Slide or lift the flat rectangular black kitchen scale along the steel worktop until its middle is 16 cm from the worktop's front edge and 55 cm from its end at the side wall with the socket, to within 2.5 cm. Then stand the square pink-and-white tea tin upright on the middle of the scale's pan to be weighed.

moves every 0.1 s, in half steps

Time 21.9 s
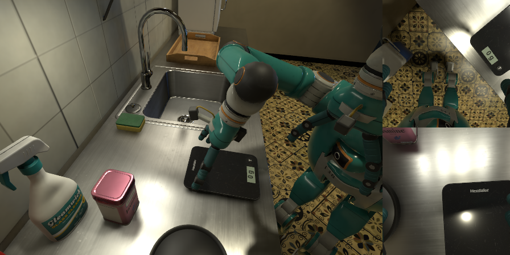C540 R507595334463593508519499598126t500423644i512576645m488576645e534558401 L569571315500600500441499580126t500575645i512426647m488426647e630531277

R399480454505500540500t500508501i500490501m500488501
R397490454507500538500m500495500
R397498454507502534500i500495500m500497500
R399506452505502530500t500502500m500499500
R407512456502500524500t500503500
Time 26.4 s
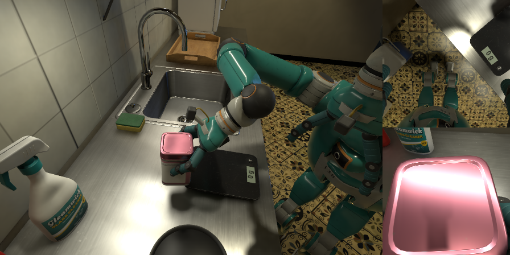C540 R496596338429570494493501600067t500457645i512541646m488541647e534559415 L569571315500600500441499580126t500575645i512426647m488426647e630531276

R609498556500474498500
R603504554502480498500
R593508548502486500500e517490548
R571512535e512488526
R546514523e504496514
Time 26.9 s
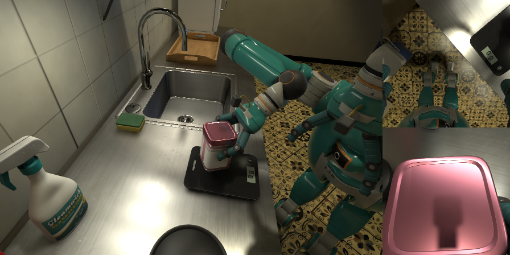C540 R522598350431570483477501597067t500457645i512541646m488541647e538557431 L569570315499600500441499580126t500575645i512426647m488426647e630531276

R522508510
R506504504
hold
hold
R502510500
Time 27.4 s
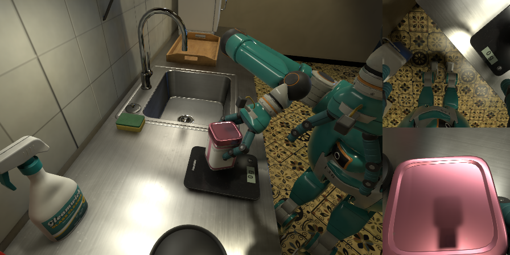C540 R524599352431571484477500597067t500457645i512541646m488541647e538557431 L569570315500600500441499580126t500575645i512426647m488426647e630531277

R502522500
R502528500
R500528500
R500522500
R502516500
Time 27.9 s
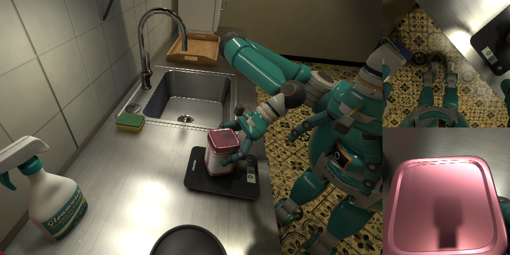C540 R524606352431571484477500597067t500457645i512541646m488541647e537560430 L569570315500600500441499580126t500575645i512426647m488426647e630531277

R502508500500498498500
hold
R500498500500500500500
hold
hold
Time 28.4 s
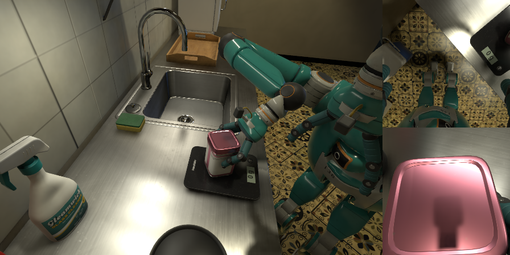C540 R524607352431571483477500597067t500457645i512541646m488541647e537560430 L569570315499600500441499580126t500575645i512426647m488426647e630531277

R500502500
R500506500
R502510500
R502510500
R502508500
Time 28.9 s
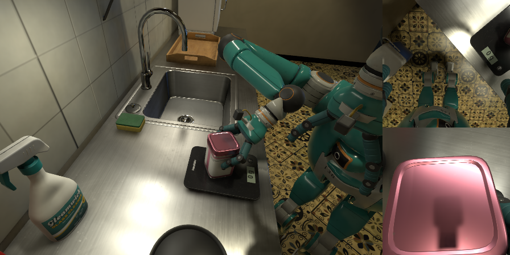C540 R524609352431571483477500597067t500457645i512541646m488541646e537561430 L569570315500600500441499580126t500575645i512426647m488426647e630531277

R502508500
R500498500
hold
hold
hold
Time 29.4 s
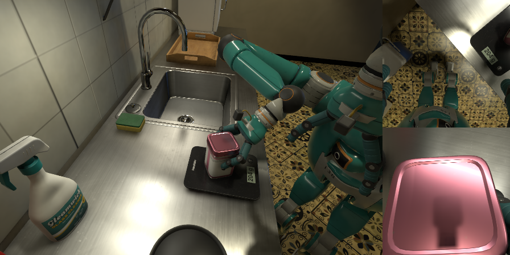C540 R524609352432571484477500597067t500457645i512541646m488541646e536561430 L568571315500600500441499580126t500575645i512426647m488426647e630531276

hold
hold
R500500500t500521497i500483498m500483498
Rt500502500i500498500m500498500
Rt500499500i500501500m500501500
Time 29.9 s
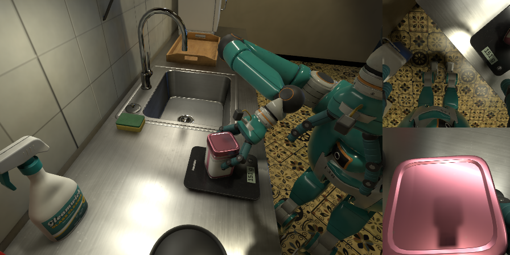C540 R524609352431571483477500597068t500456645i512541646m488541647e536561430 L569570315499600500441499580126t500575645i512426647m488426647e630531277

Rt500498500i500503500m500503500
Rt500497500i500504500m500504500
Rt500494500i500508500m500507500
Rt500490500i500510500m500510500
Rt500493500m500508500
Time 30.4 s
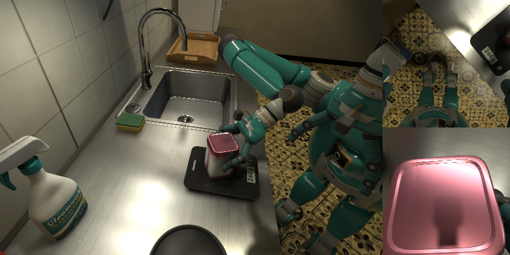C540 R524609352431571483477500597083t500449645i512549647m488549647e536561430 L569570315499600500441499580126t500575645i512426647m488426647e630531277

Rt500497500
hold
hold
hold
R502496502t500494500i500506500m500506500
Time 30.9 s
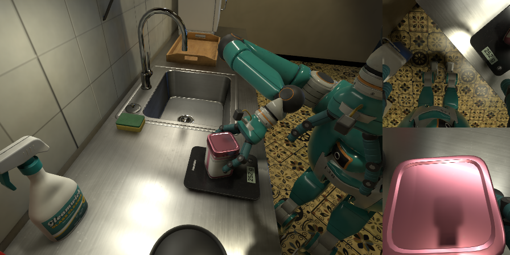C540 R524609352431571483477500597090t500446645i512553646m488553647e537561430 L569570315499600500441499580126t500575645i512426647m488426647e630531277

R508486502t500486500i500514500m500514500
R516474504t500486500
R524460506t500491500
R530444507
R536426509
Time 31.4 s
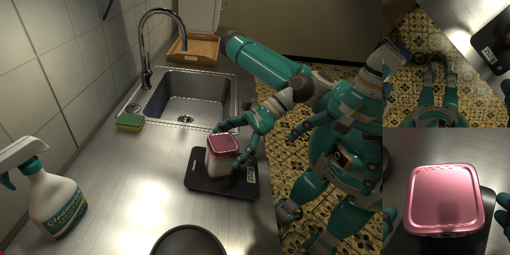C540 R530600353432571483477500597118t500432646i512567647m488567647e538557430 L569570315500600500441499580126t500575645i512426647m488426647e630531277

R536420509
R532426507
R524440506e514468494
R516458504
R508474502
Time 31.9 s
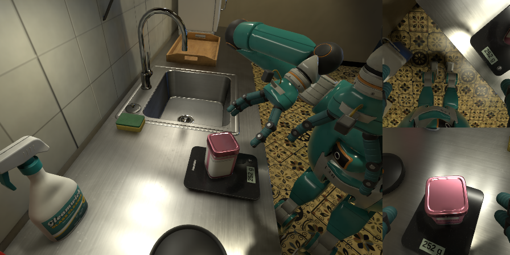C540 R538582355432571483476501597118t500431646i512567647m488567647e541549429 L569570315499600500441499580126t500575645i512426647m488426647e630531277

hold
R500498500
hold
hold
hold
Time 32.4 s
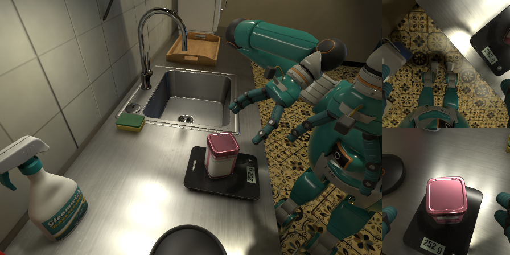C540 R538581355432571483476501597118t500431646i512567647m488567647e541548429 L569570315500600500441499580126t500575645i512426647m488426647e630531276

hold
hold
hold
hold
hold
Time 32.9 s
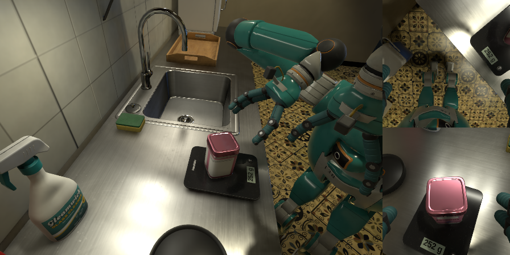C540 R538581355432571483476501597118t500431646i512567647m488567647e541548429 L569570315499600500441499580126t500575645i512426647m488426647e630531276

hold
hold
hold
hold
hold
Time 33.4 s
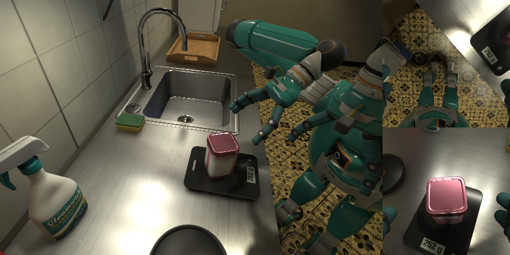C540 R538581355432571483476501597118t500431646i512567647m488567647e541548429 L569570315499600500441499580126t500575645i512426647m488426647e630531276

hold
hold
hold
hold
hold
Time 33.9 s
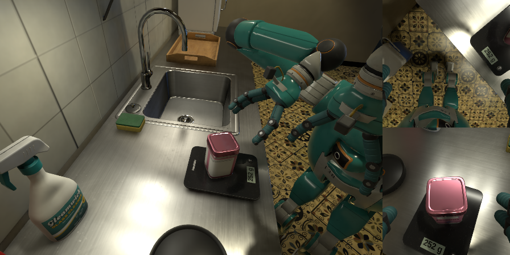C540 R538581355432571483476501597118t500431646i512567647m488567647e541548429 L569570315499600500441499580126t500575645i512426647m488426647e630531276

done
